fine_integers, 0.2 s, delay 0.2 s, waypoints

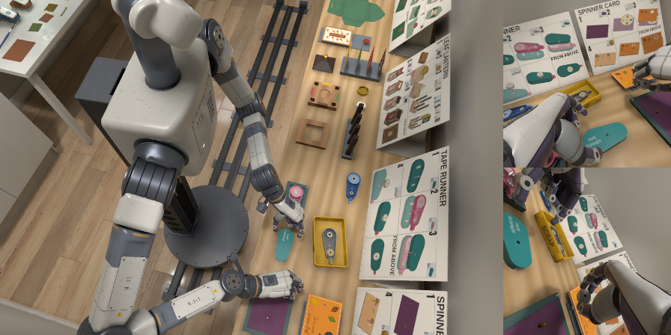R 437 -326 880, 55 -15 -82, 75 53 40, 20, tips 15 29 124, 24 64 125, 6 65 125, -10 42 56, -22 42 51. L 401 -147 879, 0 -42 -91, -100 7 -3, 43, tips 15 -7 124, 15 -86 126, 6 -43 74, -10 -41 66, -21 -39 59. Base. Camera 344 -465 1942, -9 44 -89, 98 19 0
43715,-32579,88001,12729,22031,1981,1987,1498,2927,12448,2413,6377,12494,564,6451,12493,-1040,4249,5607,-2204,4204,5109,40068,-14724,87905,19109,-20661,4498,4266,1487,-706,12419,1450,-8600,12560,634,-4344,7382,-984,-4055,6606,-2100,-3882,5922,0,0,0

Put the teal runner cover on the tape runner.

43674,-32592,88016,12651,22170,1923,525,1684,4309,11993,2274,5566,12223,657,5927,12296,-966,4193,5652,-2165,4208,5119,39816,-16749,84464,18142,-19572,5831,4259,1481,-690,12420,1452,-8618,12560,636,-4413,7320,-991,-4049,6528,-2145,-3893,5830,1,9,-2
